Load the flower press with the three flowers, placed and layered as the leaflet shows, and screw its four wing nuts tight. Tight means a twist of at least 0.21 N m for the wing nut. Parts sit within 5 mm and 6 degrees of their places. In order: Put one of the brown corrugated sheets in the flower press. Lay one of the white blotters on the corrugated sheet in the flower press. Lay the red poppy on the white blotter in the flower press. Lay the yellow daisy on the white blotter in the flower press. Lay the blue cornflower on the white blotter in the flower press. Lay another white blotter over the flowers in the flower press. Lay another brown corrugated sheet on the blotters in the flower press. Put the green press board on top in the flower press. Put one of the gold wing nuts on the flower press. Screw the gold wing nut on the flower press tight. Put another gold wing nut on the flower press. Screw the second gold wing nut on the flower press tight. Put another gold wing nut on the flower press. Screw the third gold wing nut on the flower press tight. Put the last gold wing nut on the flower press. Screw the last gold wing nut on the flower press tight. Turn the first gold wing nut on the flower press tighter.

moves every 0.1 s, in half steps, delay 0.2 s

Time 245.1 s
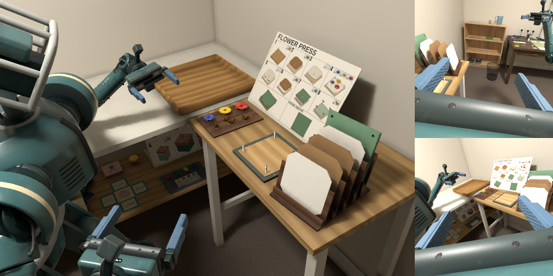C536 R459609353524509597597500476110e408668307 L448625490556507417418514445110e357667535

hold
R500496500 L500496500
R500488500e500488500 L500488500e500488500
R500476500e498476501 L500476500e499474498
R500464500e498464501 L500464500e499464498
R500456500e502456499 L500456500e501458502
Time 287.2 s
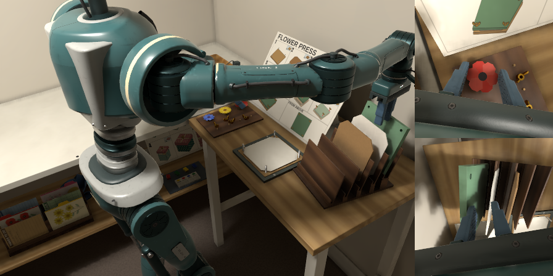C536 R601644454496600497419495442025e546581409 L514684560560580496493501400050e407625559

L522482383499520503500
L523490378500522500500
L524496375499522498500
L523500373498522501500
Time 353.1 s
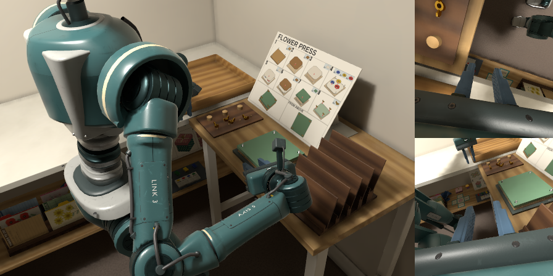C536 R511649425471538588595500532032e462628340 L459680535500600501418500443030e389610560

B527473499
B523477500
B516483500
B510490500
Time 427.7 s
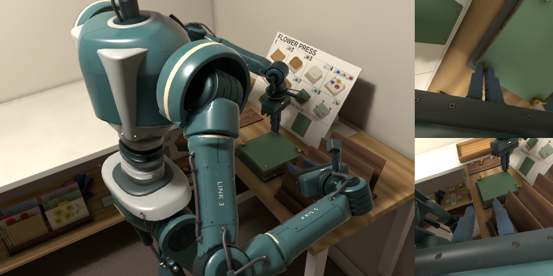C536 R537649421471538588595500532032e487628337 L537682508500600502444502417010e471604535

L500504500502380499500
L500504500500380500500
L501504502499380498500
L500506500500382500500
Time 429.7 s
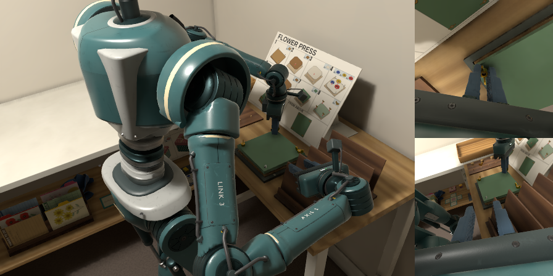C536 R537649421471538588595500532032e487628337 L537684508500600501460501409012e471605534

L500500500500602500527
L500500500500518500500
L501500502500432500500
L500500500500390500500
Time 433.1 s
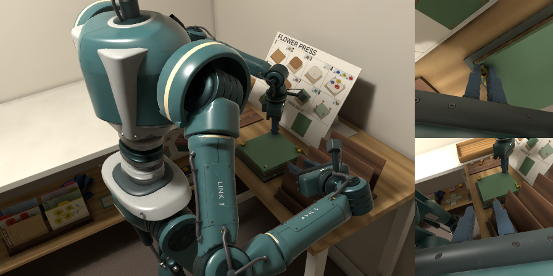C536 R537649421471538588595500532032e487628337 L537684508500600501460501408012e471605534

L500500500500604500527
L500500500500518500500
L500500500500432500500
L500500500500390500500
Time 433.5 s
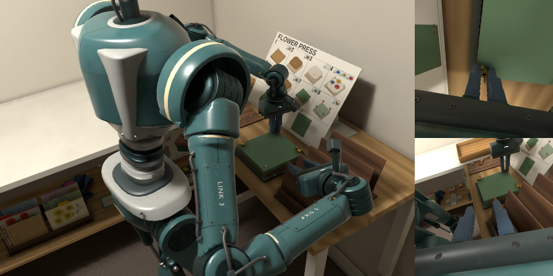C536 R537649421471538588595500532032e487628337 L537684508500600501405500470013e472603535

L500500500500380500500
L501500502500380500500
L501500502502380499500
L500500500502382499500
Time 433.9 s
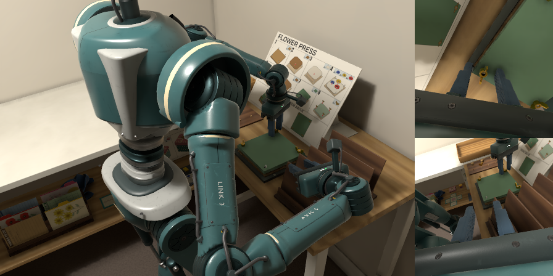C536 R537649421471538588595500532032e487628337 L537684508500600501444501417039e471605535

L498500501500382500500
L500500500500380500500
L500500500500380500500
L500500500500380500500
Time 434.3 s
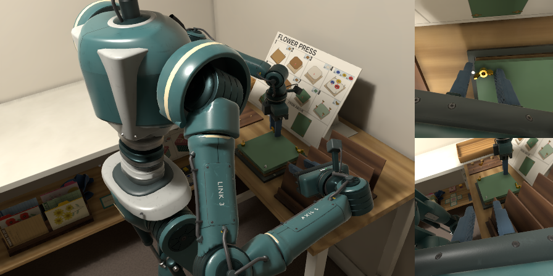C536 R537649421471538588595500532032e487628337 L537684508500600501530501405039e470608534

L501500502500380500462
L500500500500382500500
L500500500500396500500
L500500500500480500500
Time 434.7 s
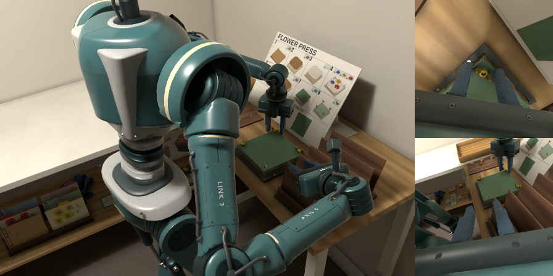C536 R537649421471538588595500532032e487628337 L537685508500600501593501464038e469611533

L500500500500570500500
L500500500500614500500
L500500500500618500500
L500500500500618500500
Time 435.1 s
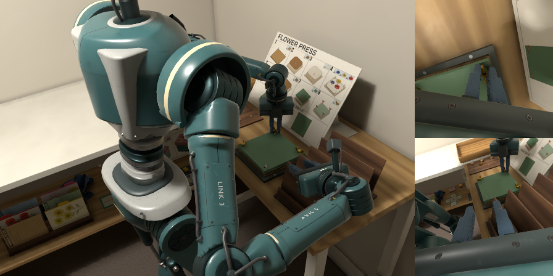C536 R537649421471538588595500532032e487628337 L537685508500600501598500480012e469612533

L500500500500620500500
L500500500500620500500
L500500500500620500500
L500500500500620500500
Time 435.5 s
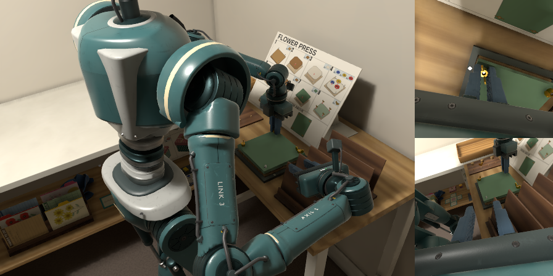C536 R537649421471538588595500532032e487628337 L537685508500600501546501411012e470608534

L500500500500620500500
L500500500500620500500
L498500501500620500500
L498500501500618500500
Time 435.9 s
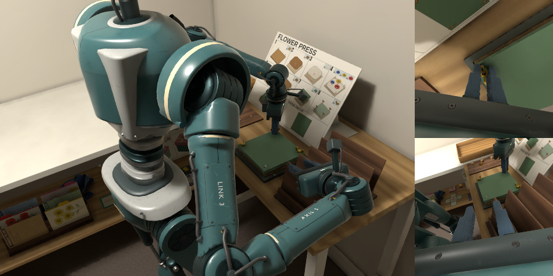C536 R537649421471538588595500532032e487628337 L537685508500600501460501409012e471605534

L500500500500602500527
L500500500500520500500
L500500500500432500500
L500500500500388500500
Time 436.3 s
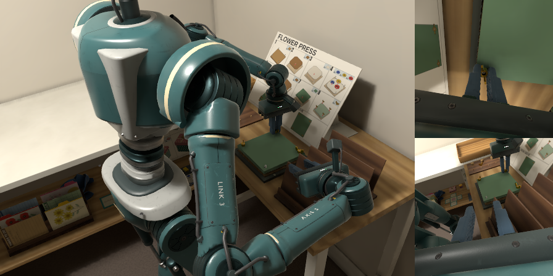C536 R537649421471538588595500532032e487628337 L537685508500600501405500470015e472603535

L500500500500380500500
L500500500500380500500
L500500500500382500500
L500500500500380500500
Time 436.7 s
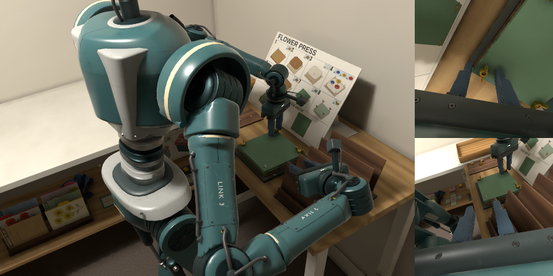C536 R537649421471538588595500532032e487628337 L537685508500600501445501417039e471605535

L500500500502380499500
L500500500502382499500
L500500500500382500500
L500500500500382500500
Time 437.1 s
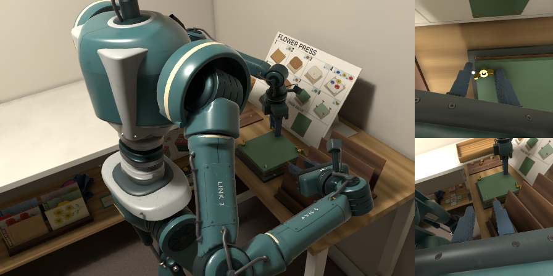C536 R537649421471538588595500532032e487628337 L537684508500600501530501405039e470608534

L501500502500380500462
L500500500500380500500
L500498500500390500500
L500500500500430500500
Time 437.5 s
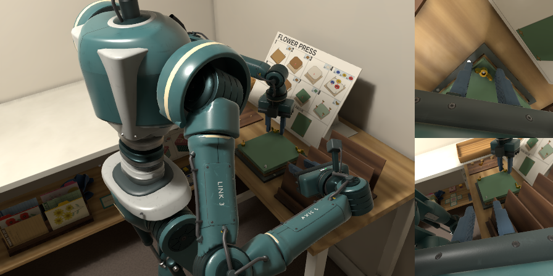C536 R537649421471538588595500532032e487628337 L537685508500600501593501464038e469611533

L502500499500474500500
hold
hold
hold
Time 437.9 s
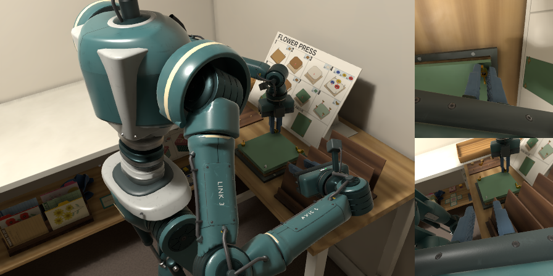C536 R537649421471538588595500532032e487628337 L537684508500600501599500517012e468613533

hold
L500500500500552500500
L500500500500600500500
L500500500500616500500
L499500498500618500500
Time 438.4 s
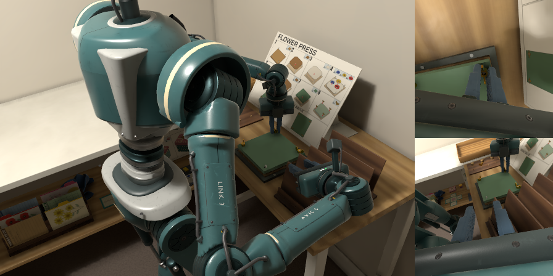C536 R537649421471538588595500532032e487628337 L537684508500600502600500491012e469612533

L499500498500620500500
L499500498500620500500
L499500498500618500500
L499500498500620500500
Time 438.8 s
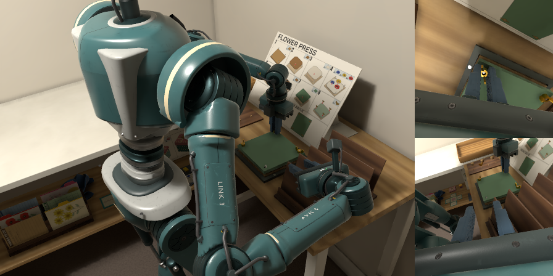C536 R537649421471538588595500532032e487628337 L537684508500600502556501417012e470609534

L500500500500620500500
L498500501501620502500
L498500501501620502500
L500500500500618500500
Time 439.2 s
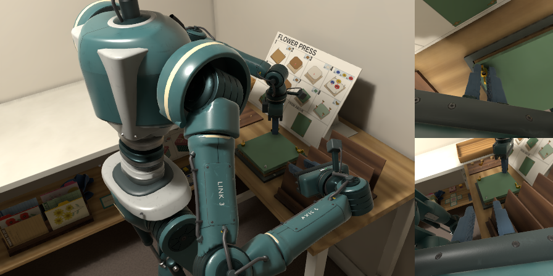C536 R537649421471538588595500532032e487628337 L537684508500600501469501405012e471606535

L500500500500620500500
L500500500500602500527
L500500500500522500500
L500500500500430500500
